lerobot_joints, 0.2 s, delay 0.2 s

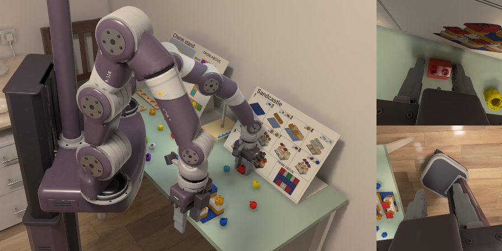R joints 24 3 4 143 0 31 23, 268 -282 321, -1 0 -100, -72 -69 1, 42. L joints 11 68 38 37 -1 37 29, 537 284 15, 1 1 -100, 64 -77 0, 44. Torso joints 805. Base. Camera 189 -956 1057, 7 83 -56, 100 -4 7
{"right_j1.pos": 24.1, "right_j2.pos": 2.9, "right_j3.pos": 3.5, "right_j4.pos": 143.0, "right_j5.pos": -0.5, "right_j6.pos": 31.0, "right_j7.pos": 22.6, "right_grip.pos": 44, "left_j1.pos": 11.2, "left_j2.pos": 67.8, "left_j3.pos": 37.5, "left_j4.pos": 37.2, "left_j5.pos": -0.5, "left_j6.pos": 37.0, "left_j7.pos": 29.2, "left_grip.pos": 47, "t1.pos": 804.7, "forward.pos": 0.0, "left.pos": 0.0, "turn_left.pos": 0.0}

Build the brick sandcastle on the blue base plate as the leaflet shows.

{"right_j1.pos": 24.1, "right_j2.pos": 3.0, "right_j3.pos": 3.5, "right_j4.pos": 143.0, "right_j5.pos": -0.5, "right_j6.pos": 31.0, "right_j7.pos": 22.6, "right_grip.pos": 44, "left_j1.pos": 11.3, "left_j2.pos": 67.7, "left_j3.pos": 37.5, "left_j4.pos": 37.2, "left_j5.pos": -0.1, "left_j6.pos": 37.0, "left_j7.pos": 28.7, "left_grip.pos": 0, "t1.pos": 804.7, "forward.pos": 0.0, "left.pos": 0.0, "turn_left.pos": 0.0}
